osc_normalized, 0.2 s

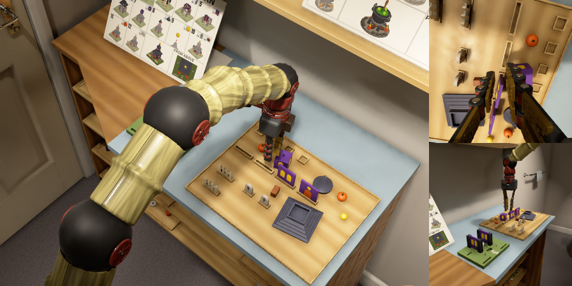R 697 -234 113, 1 1 -100, 98 -17 1, 18. Base. Camera -185 -347 1305, 58 18 -80, 29 -96 0

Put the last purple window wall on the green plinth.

[-0.054, -0.194, -0.019, 0.005, 0.000, -0.232, 0.73, 0.000, 0.000, 0.000]
